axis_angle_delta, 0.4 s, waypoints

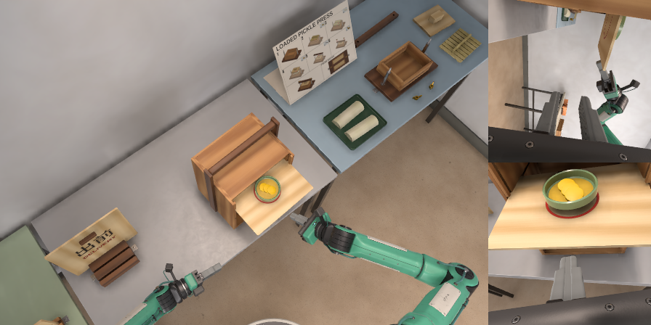R 549 -137 249, 64 51 -57, 63 -78 0, 0. L 441 159 180, 35 -93 -13, 2 -13 99, 26. Base. Camera 146 138 1765, 39 -9 -92, -20 -98 1

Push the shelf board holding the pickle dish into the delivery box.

right position: 0.2 0.2 0.0; rotation: 0.06 0.98 -0.17 0.9
left position: 0.1 0.1 0.0; rotation: 0.67 -0.68 0.30 0.1
base: 0.0 0.0 0.0
